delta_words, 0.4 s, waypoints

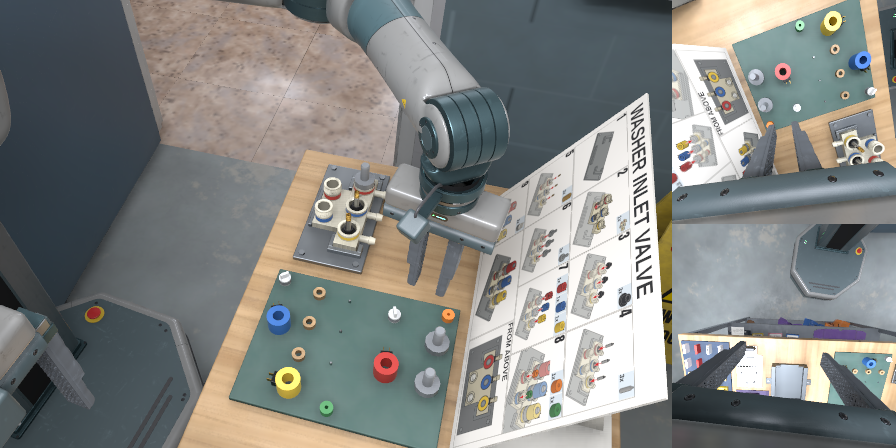R -256 538 172, 0 100 0, 36 0 93, 128. L 121 671 454, -1 100 1, -90 -1 43, 27. Camera 776, 0 78 63, 100 0 0

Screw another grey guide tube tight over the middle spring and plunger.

R near 1 tipaway 0 L right 16 down 27 near 48 ccw 28 tipright 1
